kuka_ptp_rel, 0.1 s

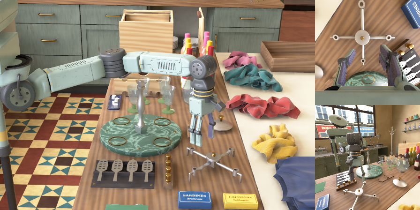R joints -34 97 83 70 85 94 8, 862 -38 117, 6 -8 -100, -71 -71 1, 66. Torso joints 619. Base. Camera 708 -1403 858, 0 91 -42, 100 1 2

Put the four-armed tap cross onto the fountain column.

PTP_REL {A1 3.08, A2 -0.04, A3 1.05, A4 -4.99, A5 0.32, A6 1.03, A7 2.05}
